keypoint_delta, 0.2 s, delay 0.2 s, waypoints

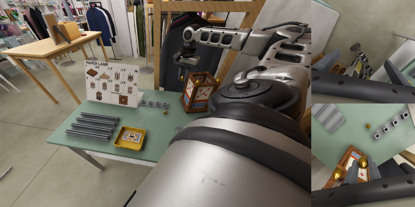R 151 307 513, 0 100 0, -83 0 55, 23. L -410 242 -259, 0 100 0, -20 0 98, 110. Base. Head -50 45. Camera 574, 0 71 71, 100 0 0

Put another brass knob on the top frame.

R566466596485501527517501477 L500500500 B500500500 E501500
